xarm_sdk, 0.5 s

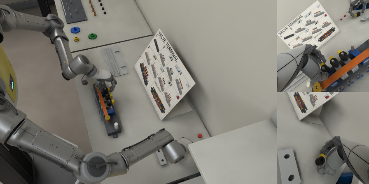R 769 -382 26, 6 -8 -99, 81 58 0, 49, tips 13 18 134, 26 83 136, 7 83 135, -11 44 71. L 516 63 90, 0 -3 -100, -100 8 0, 34, tips 14 -24 134, 26 -74 135, 7 -75 136, -11 -47 60. Base. Camera 380 -796 1221, 21 56 -80, 95 -32 2
right.set_servo_cartesian([768.5, -382.3, 26.0, 180.0, 6.0, 125.4])
right.set_gripper_position(405)
right.move_thumb(13.2, 17.7, 134.2)
right.move_index(25.7, 83.2, 135.8)
right.move_middle(7.1, 83.4, 135.4)
right.move_ring(-10.9, 43.8, 71.0)
left.set_servo_cartesian([516.4, 62.5, 90.2, 179.9, -2.0, -94.8])
left.set_gripper_position(277)
left.move_thumb(14.3, -24.4, 133.7)
left.move_index(26.0, -73.6, 135.2)
left.move_middle(6.6, -75.2, 135.6)
left.move_ring(-10.7, -47.0, 60.1)
base.move(0.0, 0.0, 0.0)

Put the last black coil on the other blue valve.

right.set_servo_cartesian([769.1, -383.0, 25.9, 179.9, 6.0, 125.4])
right.set_gripper_position(314)
right.move_thumb(14.2, 22.7, 134.2)
right.move_index(25.7, 77.2, 135.8)
right.move_middle(7.1, 78.4, 135.4)
right.move_ring(-11.0, 44.2, 70.4)
left.set_servo_cartesian([516.5, 62.6, 90.3, 179.9, -2.0, -94.7])
left.set_gripper_position(154)
left.move_thumb(10.8, -32.6, 131.8)
left.move_index(25.4, -71.3, 134.7)
left.move_middle(6.7, -70.3, 134.3)
left.move_ring(-10.7, -47.1, 60.1)
